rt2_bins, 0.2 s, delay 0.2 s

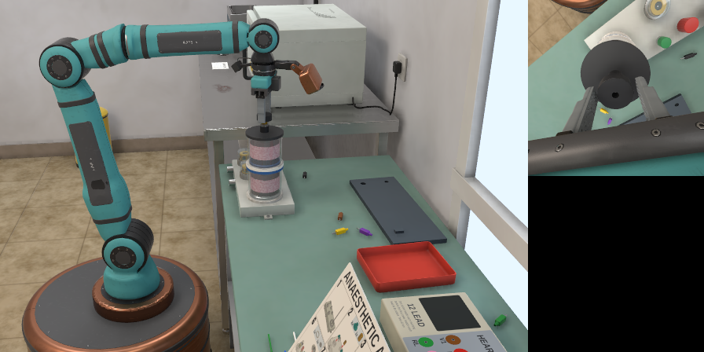R 491 38 289, 0 0 -100, 13 99 0, 52. Base. Camera 685 -1605 849, -11 90 -41, 99 11 -1

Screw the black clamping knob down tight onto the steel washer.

0 128 128 128 127 128 213 134 128 128 128
